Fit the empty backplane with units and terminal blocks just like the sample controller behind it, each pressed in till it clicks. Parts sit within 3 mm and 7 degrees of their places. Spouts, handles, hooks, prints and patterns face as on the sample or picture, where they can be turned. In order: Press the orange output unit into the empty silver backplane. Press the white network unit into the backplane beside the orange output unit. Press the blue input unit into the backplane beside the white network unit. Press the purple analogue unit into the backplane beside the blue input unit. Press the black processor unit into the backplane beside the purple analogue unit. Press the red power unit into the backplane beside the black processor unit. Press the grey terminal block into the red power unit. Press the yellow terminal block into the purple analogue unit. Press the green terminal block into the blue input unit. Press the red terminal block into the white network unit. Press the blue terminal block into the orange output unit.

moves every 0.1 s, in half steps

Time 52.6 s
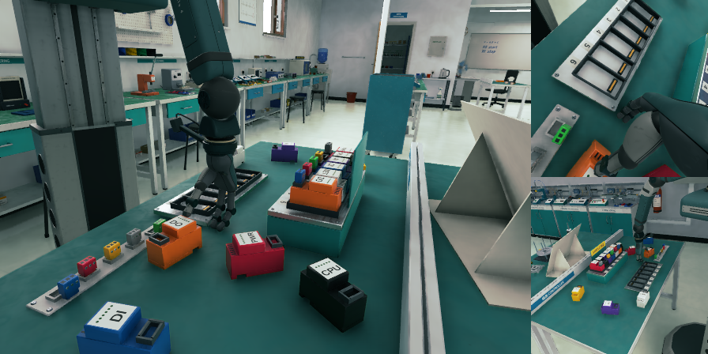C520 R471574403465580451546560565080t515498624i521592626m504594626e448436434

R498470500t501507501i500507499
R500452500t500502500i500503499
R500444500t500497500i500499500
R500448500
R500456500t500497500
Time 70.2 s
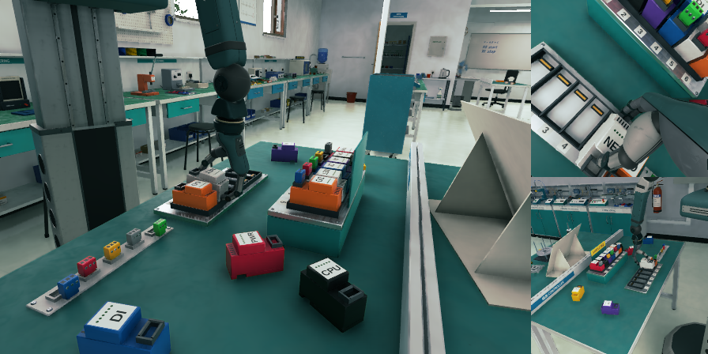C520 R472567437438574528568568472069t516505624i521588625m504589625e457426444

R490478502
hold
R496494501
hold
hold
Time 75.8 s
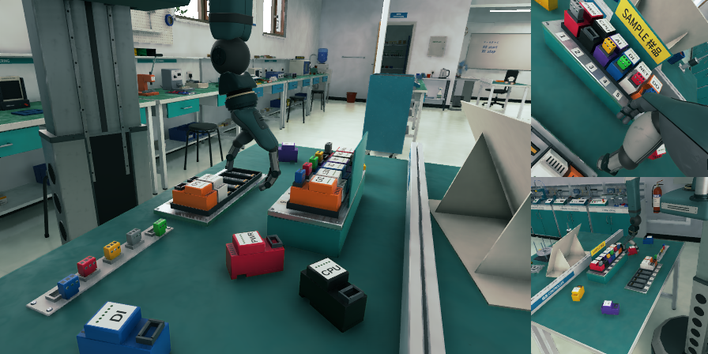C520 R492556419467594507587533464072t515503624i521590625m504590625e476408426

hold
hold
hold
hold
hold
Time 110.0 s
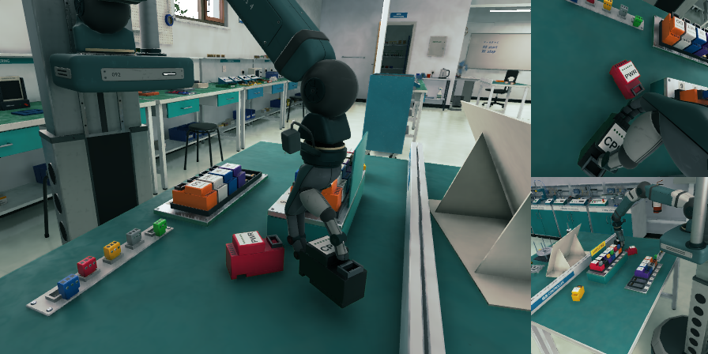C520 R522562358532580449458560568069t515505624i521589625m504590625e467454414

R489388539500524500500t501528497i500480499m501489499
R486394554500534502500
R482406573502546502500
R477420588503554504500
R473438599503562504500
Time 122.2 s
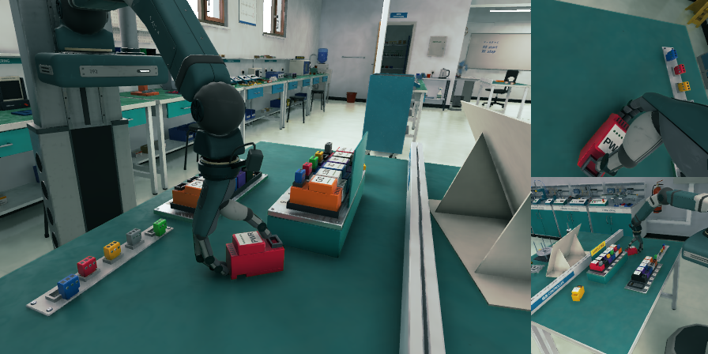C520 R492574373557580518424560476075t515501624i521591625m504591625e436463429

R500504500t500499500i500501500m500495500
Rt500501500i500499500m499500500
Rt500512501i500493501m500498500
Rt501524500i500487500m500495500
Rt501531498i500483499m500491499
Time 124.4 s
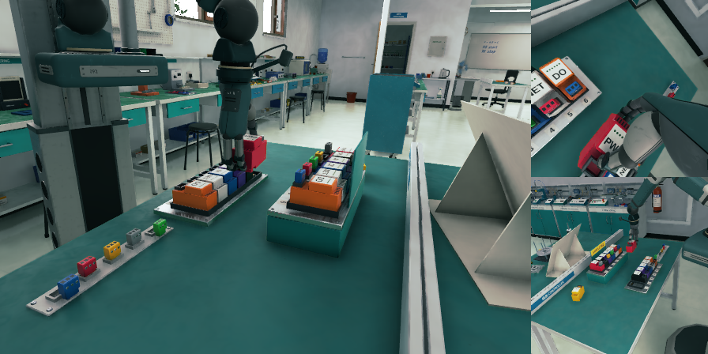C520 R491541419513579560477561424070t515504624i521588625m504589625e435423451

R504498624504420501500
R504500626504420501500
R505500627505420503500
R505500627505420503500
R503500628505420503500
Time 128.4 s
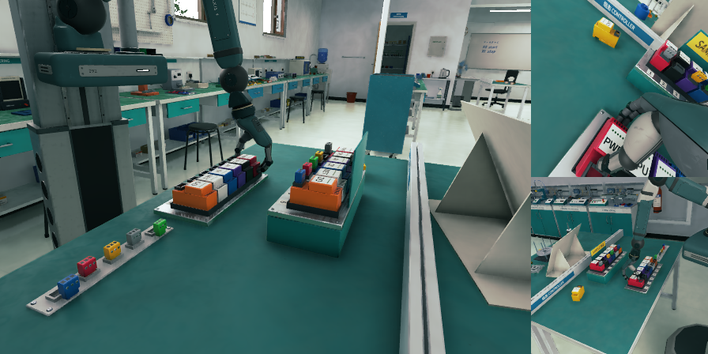C520 R492569483472593523586535463062t514502624i521577625m504580625e452427483

hold
Ri500496500
hold
Rt502517500i500497500
R488518500t501506501i500499500
R486504503t500499500i500501500m500501500
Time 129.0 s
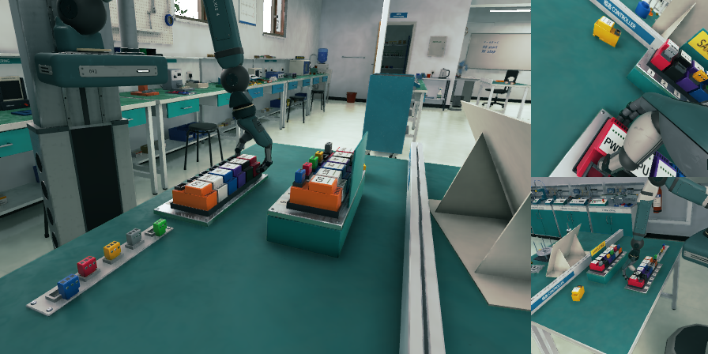C520 R491569484472593523586535463061t513502624i520578625m504579625e452427483

R488500502t500496500i500503500m500503500
R494498499t500493500i500503500m500505500
R498494498
R502486498i500501500
R504472499t500501500
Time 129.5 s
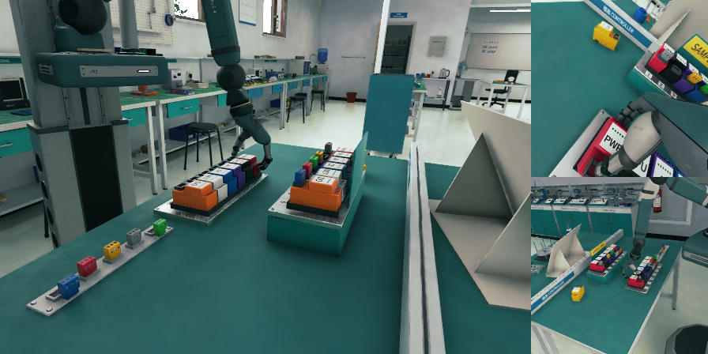C520 R491567484475594522587532463072t513496624i520582625m504585625e450425483

R502458498t502507500i501494500m500494500
R494440489t502513500i501488500m500488500
R484432472498502502500t502513500i501488500m500488500
R468450439497502505500t501513500i500490500m500489500
R452478410494502509500t500513500i500496500m500496500
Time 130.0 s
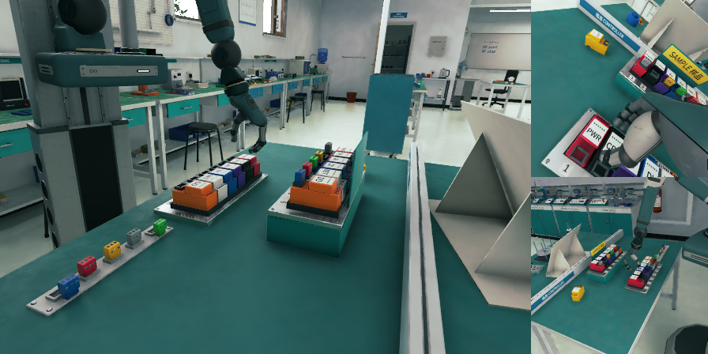C520 R486554475473594521586533461042t515512624i521568625m504571625e441414481

R444496393494500511500t500512500i500497500m500496500
R443500387494500511500t500511500m500497500
R441500385494500511500t501500500m500499500
R439500386496502511500t500504499i500496499m500497499
R439502386496502511500t500504500i500500501m500499500
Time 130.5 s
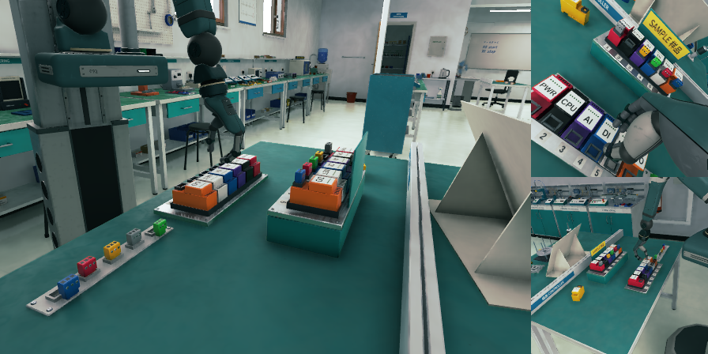C520 R471553447465592517582539458029t515523624i521565625m504567624e434413466

R441502385498500511500t500504500i500501500
R440502383498500511500t500503501
R438502384500500510500t500503500i500498499m500499500
R439506386500500510500t500501500i500501500m500500501
R439510386502500510500i500501500
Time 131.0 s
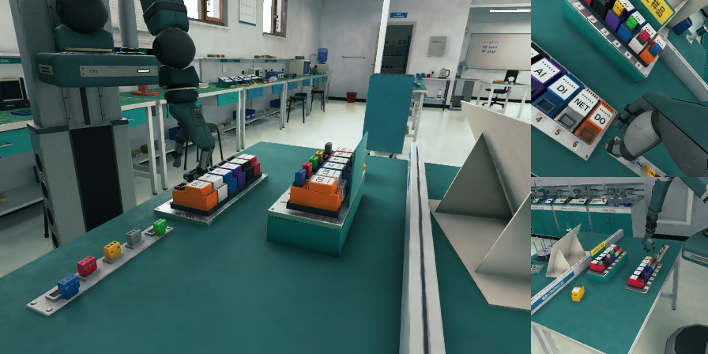C520 R456554419456588517578546458024t516527624i521566625m504567625e426416450

R439516388502500508500
R440522390502500508500
R443534395504500507500
R449546406503500506500
R465552434503500504500
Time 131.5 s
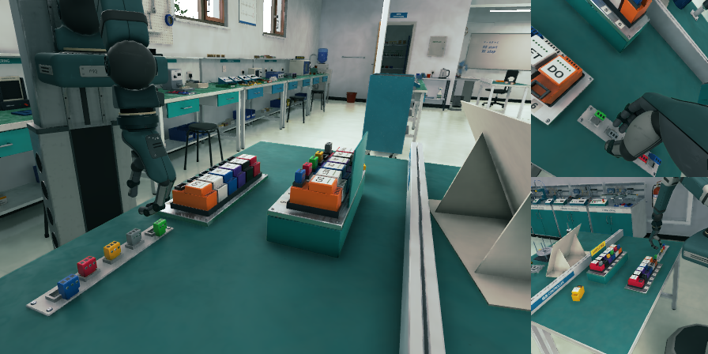C520 R442562393451585520575553459025t516527624i521567625m504567626e419427433

R481548463
R493530487
R497512496
hold
hold
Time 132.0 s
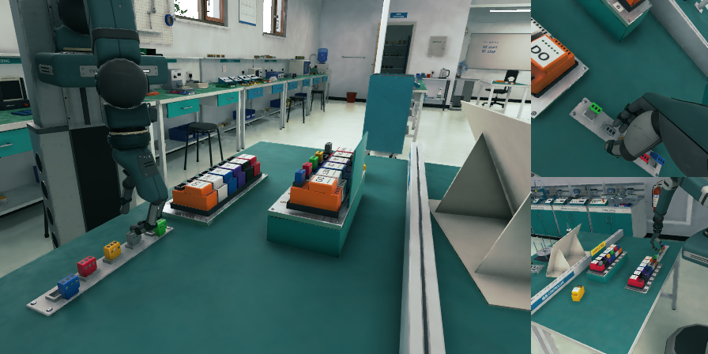C520 R440568390450585520574553459025t516527624i521567625m504567626e419433428

R502514502500498500500
R502528502500496500500
R500536502
R500536500
R502528500
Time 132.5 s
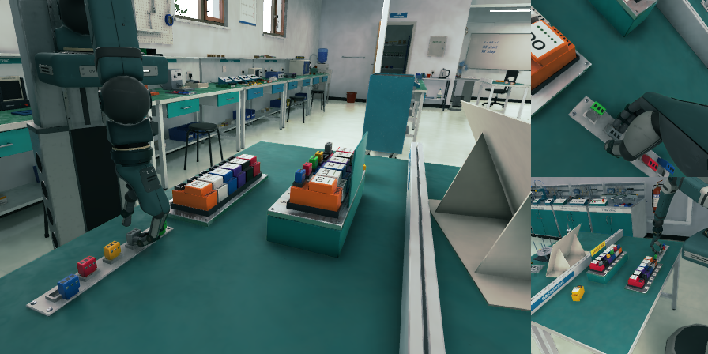C520 R441575390450584519575553461025t516527624i521567625m504567626e420438427

R504516497t500504500i500496500m500494499
R506506499
R507500496t500504500m500494499
Rt500499500i500496500m500495500
Ri500496500
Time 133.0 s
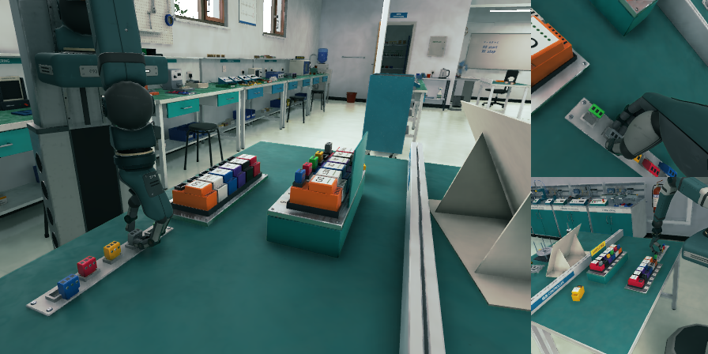C520 R442576390450585519575553461018t515528624i521562625m504560625e421440426

Ri500496500m501500500
Ri500496500
R500500500i500496500m500502500
Ri500496500
Rt500504500i500499500m500499500
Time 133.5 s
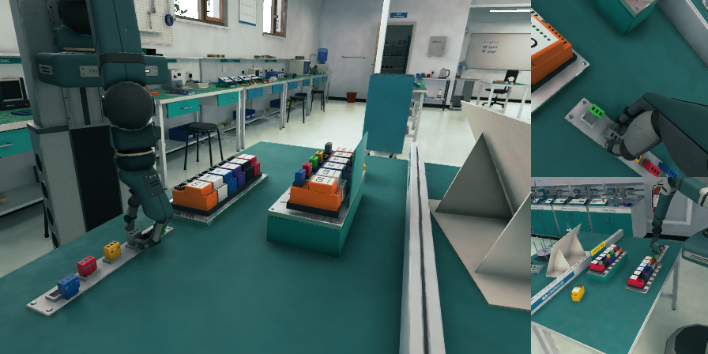C520 R442576390450585519575553461017t515527624i521557626m504561625e421440426

Rt500510498i500496498m500497499
Rt501517496i499492497m500495498
Rt501517495i499490496m500495498
Ri499488495m500494497
Rm500493497
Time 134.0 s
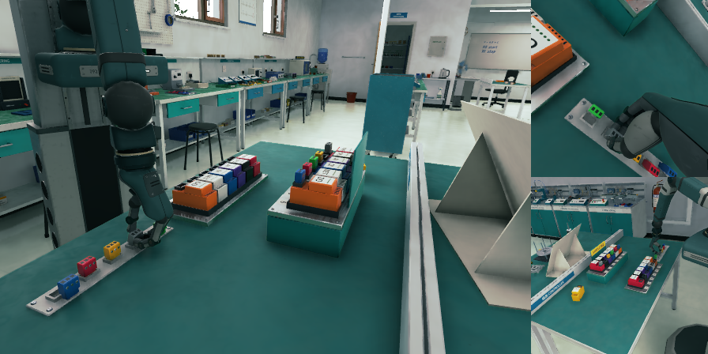C520 R442576390450585519575553461011t515532624i521557625m504559625e421440426

hold
Rm501494498
hold
R500496500t502516495i500488496
R500472502
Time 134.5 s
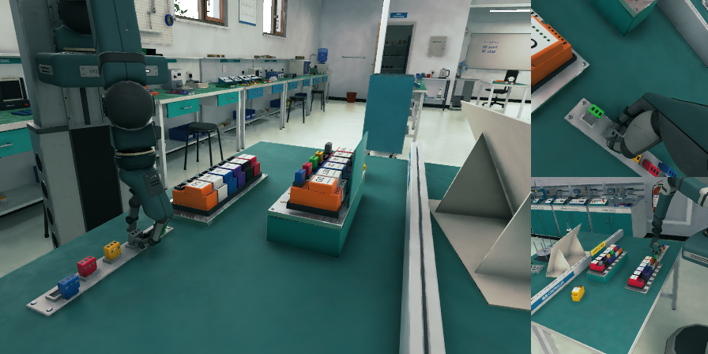C520 R442575390450585519575553461011t515532624i521557625m505559625e421440426

R502442508
R511422535497500496500i499487495m500493497
R523418567495500495500
R533432595493498493500
R538452611492498491500
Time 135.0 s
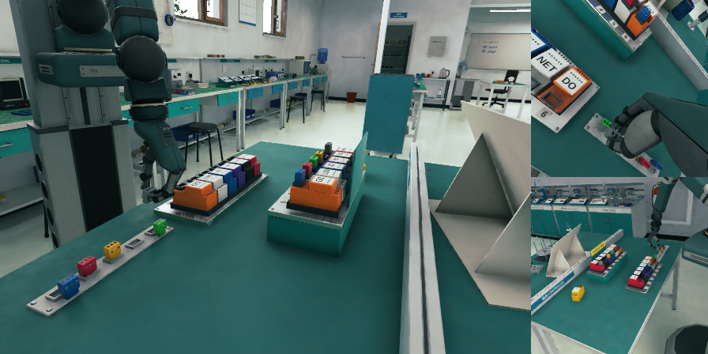C520 R447558404454588515578548459011t515532624i522557625m504559625e421422437

R539472617494498489500
R542482618496498489500
R542488622495498487500
R543492624497498486500
R543496624499498486500
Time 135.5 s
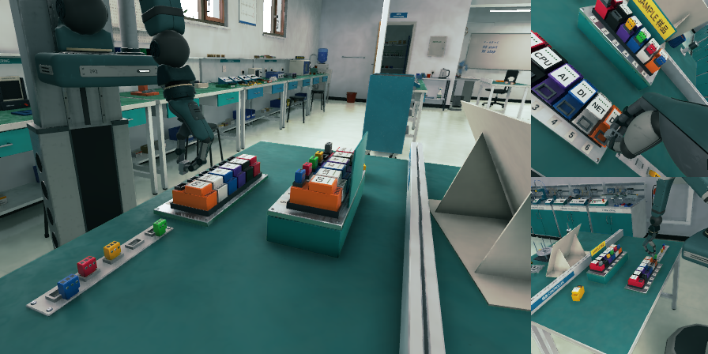C520 R458554434464593510583537459011t515532624i522557625m504559625e426412455

R544500622501498484500
R545500624503496483500
R545500624505496483500
R545500626507496482500
R545502626509496482500
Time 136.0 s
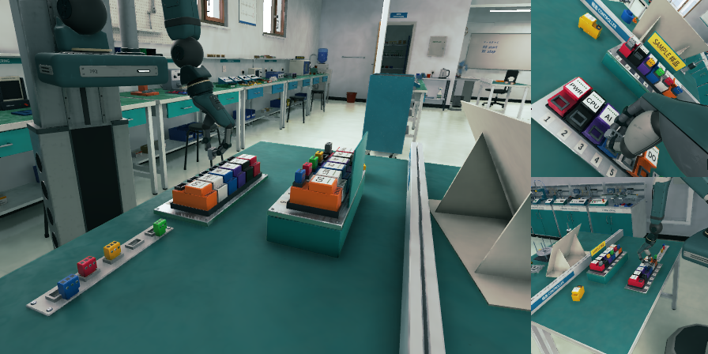C520 R469554464478597511589525463011t515532624i522557625m504559625e434410471

R543506624511496484500t503516495
R542512618511496484500
R533522595510496488500
R524526569509498492500
R513520536505498495500
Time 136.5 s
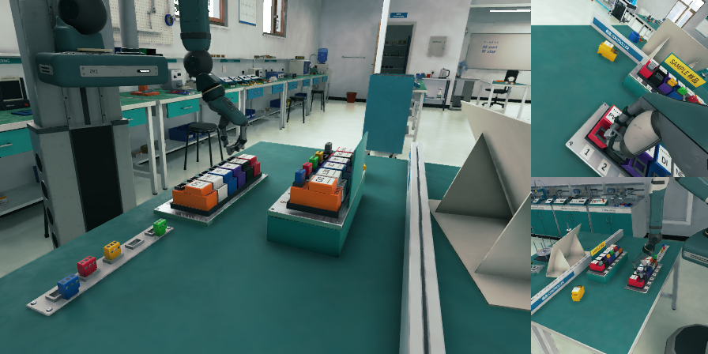C520 R477558487487598518593518467011t516532624i522557625m504558625e442414485

R505508515
hold
hold
R502500500503504504500t502514496i498489496m500495498
R504500499505510505500t501511497i498491497m500496499
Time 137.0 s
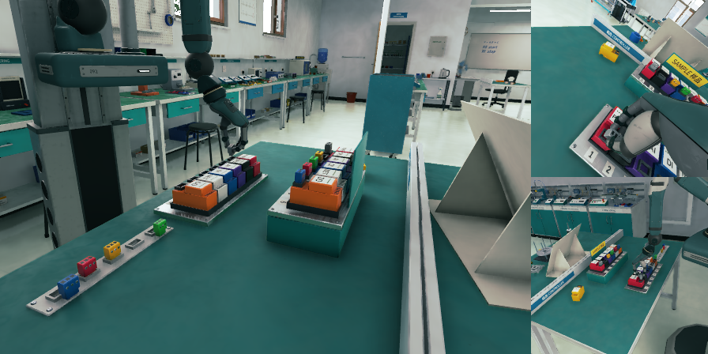C520 R478558488487597519592519466011t516532624i521557626m504558625e443415486

R504500497505512507500t501509498i498492497m500497499
R502500498505510505500t501507498i499493497
R502502498t501506499i500494498m500498499
R502506498t501505499i500495498
R500512498
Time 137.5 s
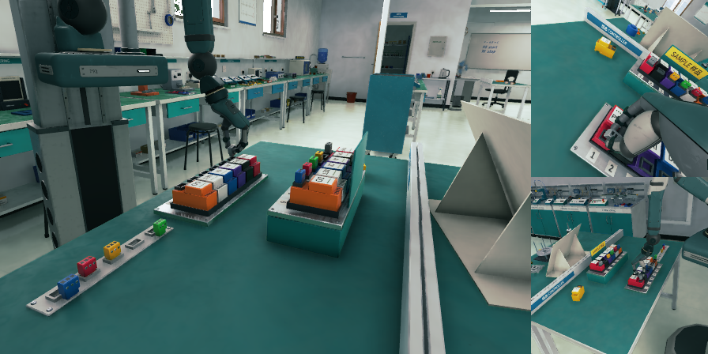C520 R478559488486596523589522461012t516531624i521557625m504558625e443416486

R500516500500500502500t500505499m500499499
R500514500t500504499
R500508502500500500500
R498502502500500492500i500496499
R499500504499500486500
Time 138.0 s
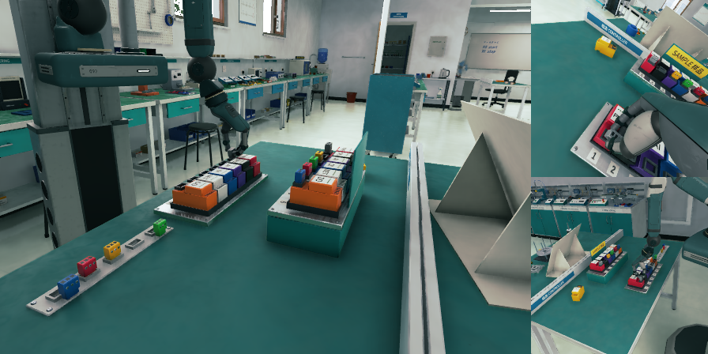C520 R478561488488597523590520461013t516530625i521557625m504558625e445418486

R499498506499502486500
R501498506500502490500
R501500504501500494500
Rm500500501
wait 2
Rt500509498i500494498m500498499
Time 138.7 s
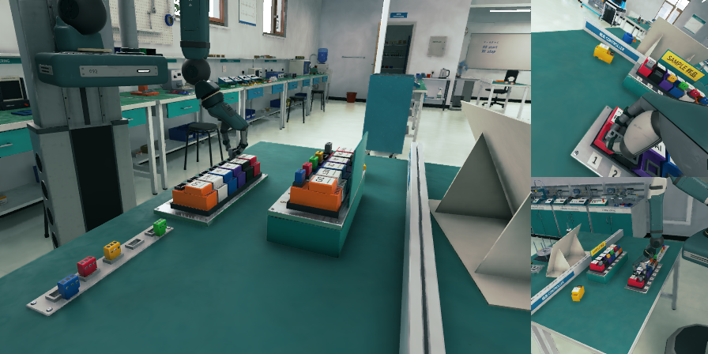C520 R478561489494597523591514461012t516530624i521557625m504558625e446419486

Rt501515495i499490496m500496498
R500502500500500500500t501518494i499488495m500495498
R500504500t501519494i499487495m500494498
R500508500t501517495
R500514500
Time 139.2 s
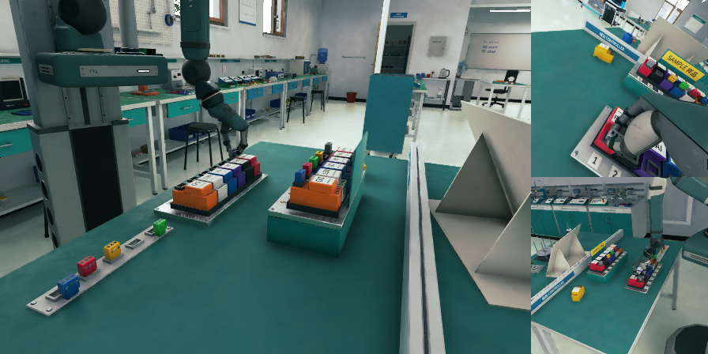C520 R478561489494597523591514461010t516532624i520556625m504557625e446419486

R498520500
R498526500
R498524498
Rt501519494i500489496
R496520501
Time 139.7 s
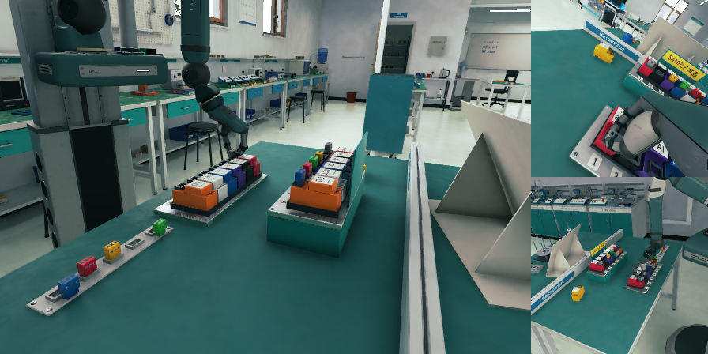C520 R479563489496597522591513461009t517530624i521554625m504554624e448421486

hold
Rt500515496i499492497m500498500
R496510503t500505499i499497499m500499500
R496502503t500499500i500501500m500501500
R496498503t500497500i500503500m500503500
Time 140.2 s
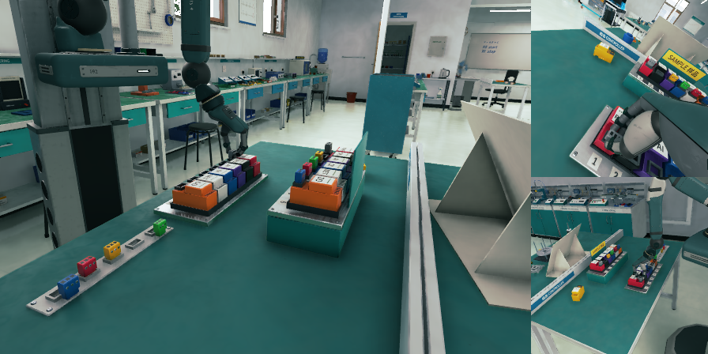C520 R479563489495597522591514461012t517528625i521556625m505555624e447420486

R496496501t500495500i500505500m500506500
R498490500t499495500i500511500m500511501
R500480500t499499500m499511501
R500470502t499502500i500506500m500507501
R497464494m500502500
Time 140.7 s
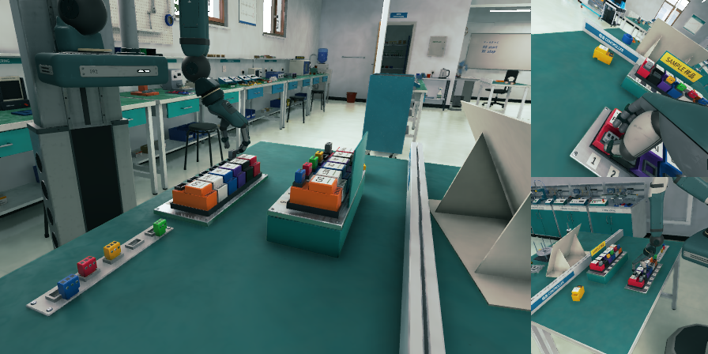C520 R478558489495597523591514461026t516526625i521567625m504567625e444417486

R484466462495502505500
R473472424490502510500m500499500
R463482395489502514500t499500500
R456490382487504519500
R453496377489504518500
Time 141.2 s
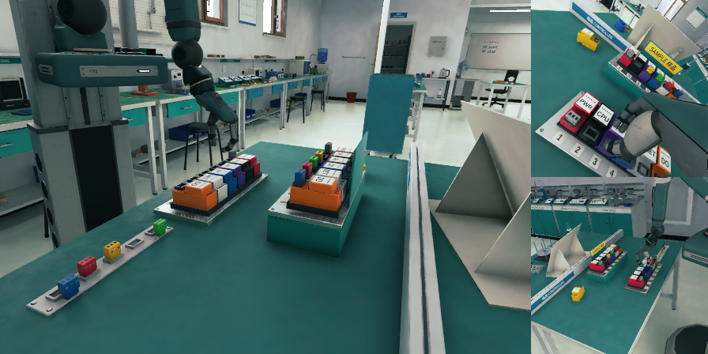C520 R470553467484598515588521457025t515527625i521567625m504567625e435410476

R453498373489502518500
R454498370492502520500
R452500371494502520500
R452500371496502519500
R452502369498500519500
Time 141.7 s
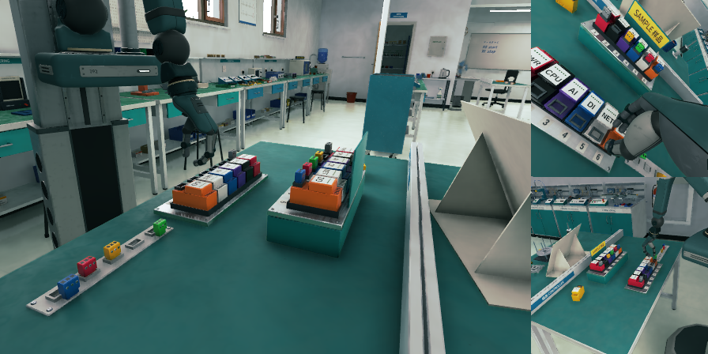C520 R458552436469594511583532454025t515527625i521567625m504566625e427410460

R452502369499500516500
R450504369503500516500
R450506369505500515500
R450510371505500513500
R450514371506500511500
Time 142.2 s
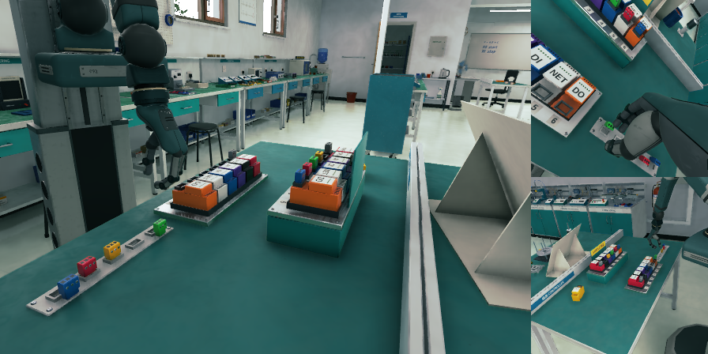C520 R446554404456589514577545455025t515527625i521567625m504566625e419416443

R453522375508500511500
R454538383508500509500
R459550394507500507500
R471556426505498505500
R484554460
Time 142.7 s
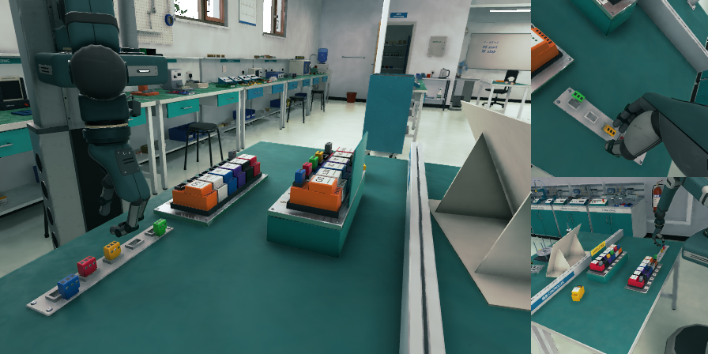C520 R436565379450584520574554459025t515527625i521567625m504566625e415433426

R493534487
R499512496
hold
hold
R502514502500496500500
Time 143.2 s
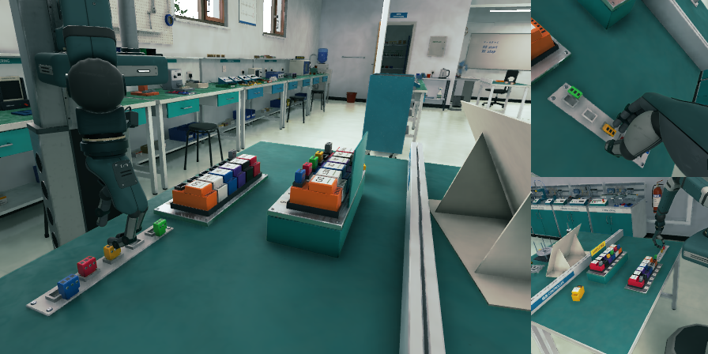C520 R436568378450584519574553459025t515527625i521567625m504566625e415437424

R502528502500494500500
R502536502
R500536500500498500500
R502528500
R504518499t500506500i500495500m500496500
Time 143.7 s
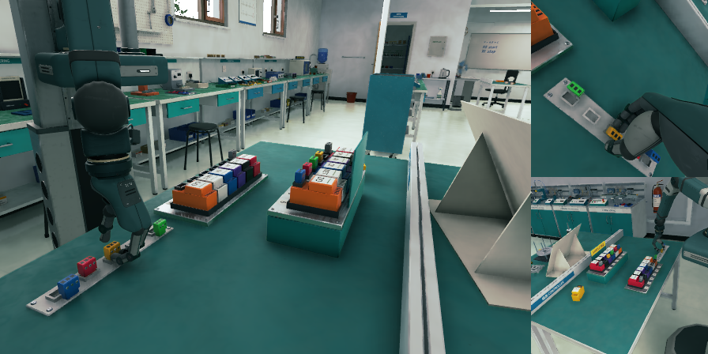C520 R436576378449584518575554461025t515527625i521567625m504566625e416443422

R506506497
R506502497t500506500i500495500m500495500
R506500499t500506500i500495500m500495500
Rt500501500i500495500m500495500
Ri500494500m499500500
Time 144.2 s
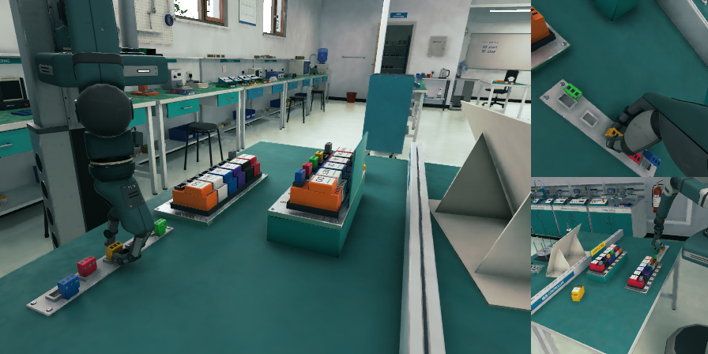C520 R437576378449584518575553461013t515532625i521560626m504560626e417444422

Rt500506498i500498499m500499499
Rt501514496i500495498m500497499
Rt502520494i500491496m500494498
Rt502519494i499489496
Ri499488495m500493497
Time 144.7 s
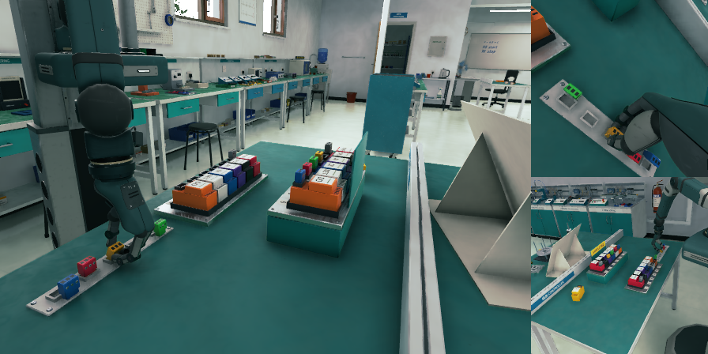C520 R437576378449584518575553461010t515535624i521560626m504561626e417444422

R500494500i499487495
R500470500t502518494m501492497
R502442508
R511422537495500497500
R524418569493498495500
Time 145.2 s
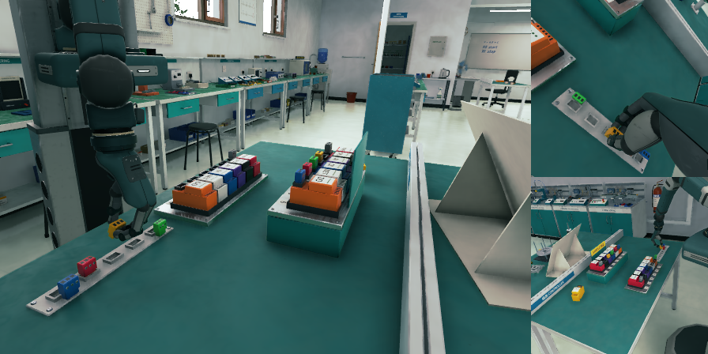C520 R439564382451585516576551460010t515535624i521559625m504561626e416435426

R533432597491498494500
R538452613490498492500
R540472619492498489500
R540482621491498487500
R540490623493498487500
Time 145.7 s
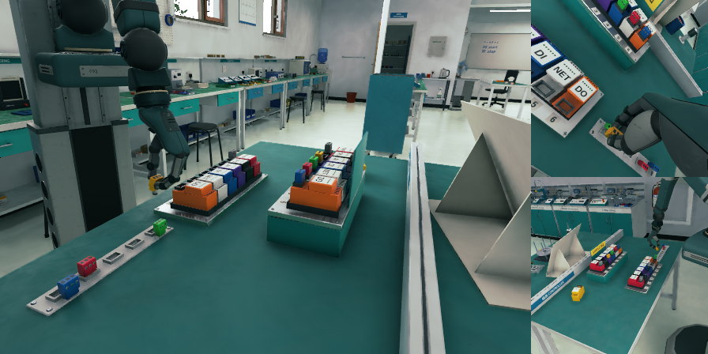C520 R448555411459591507581540458010t515535624i521559625m504561626e420416443

R543494624495496485500
R543498626497496484500
R543500626498496482500
R543500626500498482500
R543500626502496481500
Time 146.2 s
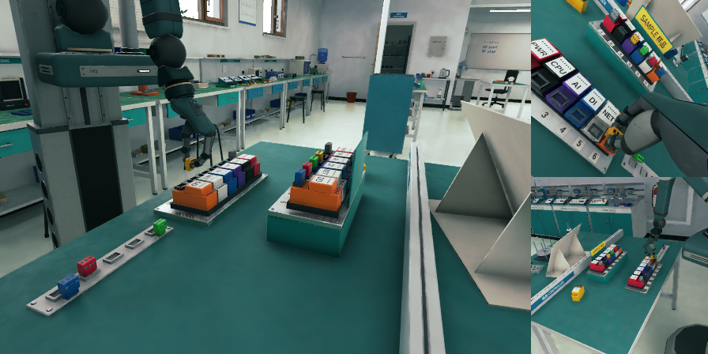C520 R459554442473596504588526460010t515535624i521559625m504561626e428411459

R543504626504496481500
R542510620506496480500
R533520597507496484500
R526524570506496489500
R516518538
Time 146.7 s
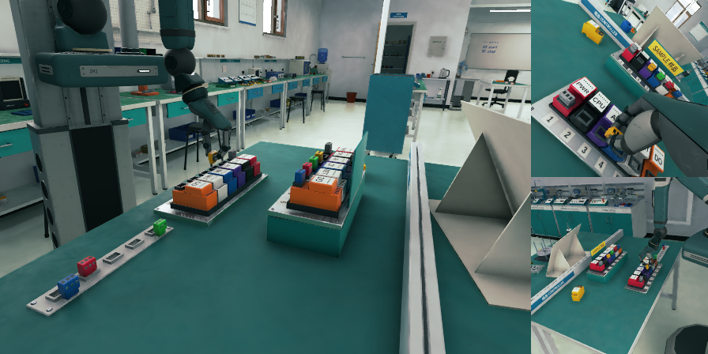C520 R467558465485599507592516464010t515535624i521559625m504561626e437413471

R507508517
hold
hold
R498506500501504494500t502516495i499489496m500493497
R496512501502508489500t501512496i499491497m500494497
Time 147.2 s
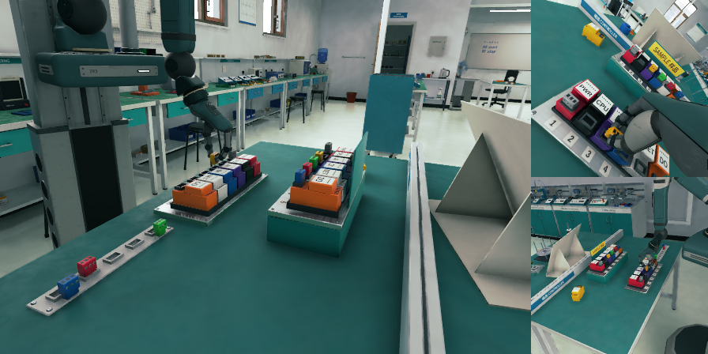C520 R468559466488599507592514463010t515535625i521560625m504560626e439415472

R496514501500508492500t501510497i499492497m500495497
R500514500t501508498i500493498m500496498
R500512500500500498500t500507498i500494498
R500508500t500507498i500495498
R500504502t500507498m501497499
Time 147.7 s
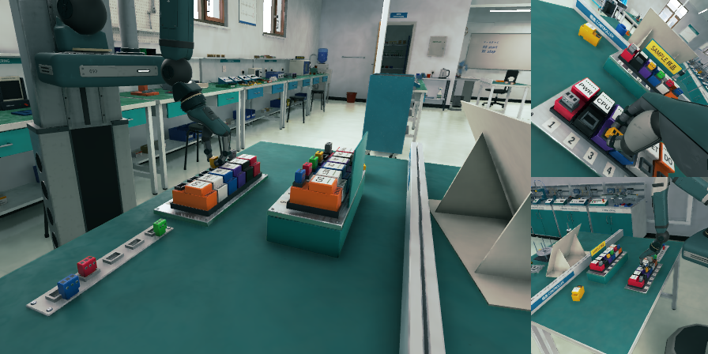C520 R468562466492599508591511461011t515534625i521559625m504560625e442418471

R502500502500500498500t500507498i500496499
R503500504
R503500504500500498500t501506498m500498499
hold
hold
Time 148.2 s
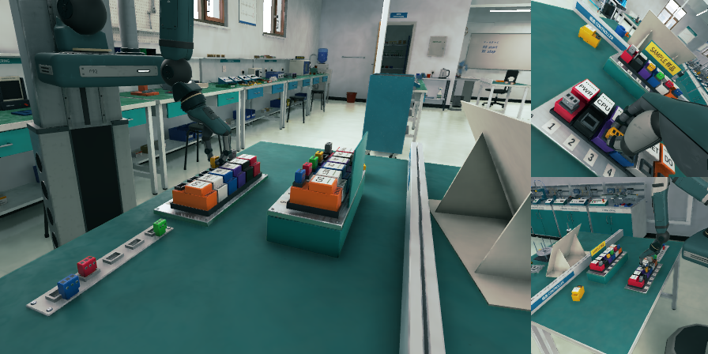C520 R468562467493599508591510461011t515534624i521559626m504560625e442418471

Rt500506499
hold
Rt500508498
Rt501514496i499492497m500496498
Rt502520493i499488495m500494497
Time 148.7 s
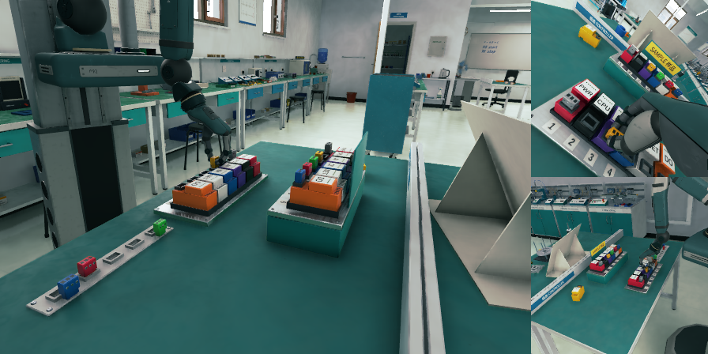C520 R468562467493599508591510461010t515534625i521559625m504560625e442418471

R500502500
R500504500
R500508500
R500514500i500488496
R500522500
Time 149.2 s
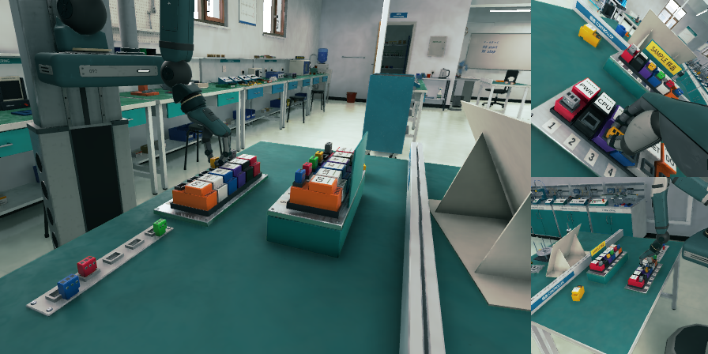C520 R468563467493599508591509461009t516535624i521559625m504559624e443419471

R500526500
R500522500
hold
hold
R498510502t501515495i499492497m500497500
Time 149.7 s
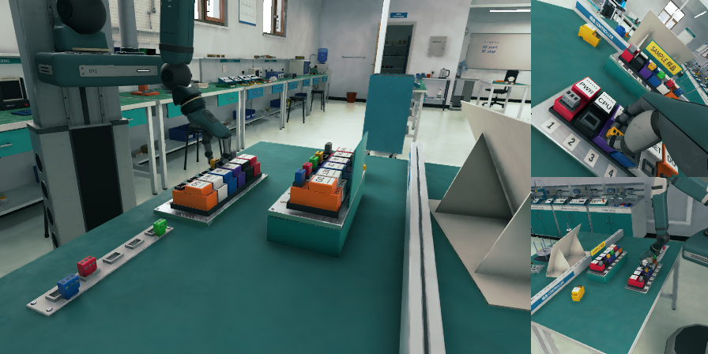C520 R468564466494600507592508461009t515534624i521558625m504558623e444421470

R498502502t500505499i500497499m500499500
R500500502t500499500i500501500m500501499
R500496502t500496500i500503500m500503499
R500490502t500495500i500504500m500505500
R500482500t500494500i500506500m500507501
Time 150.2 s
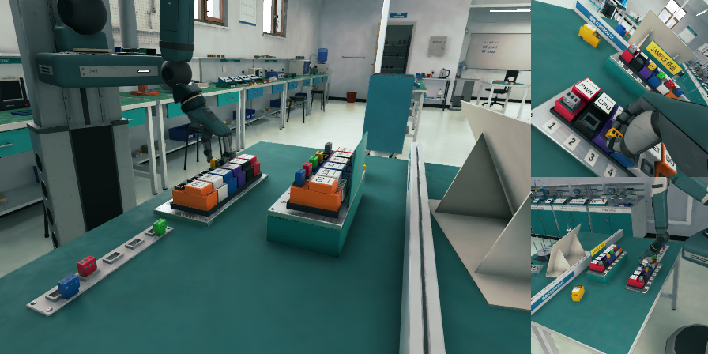C520 R468562467493599508591510461018t515530625i521562625m504563623e443419471

R500470500t500496500m500504502
R496464493t500499500i500503500
R490464459496500509500
R480470418494500520500
R473480385493498528500
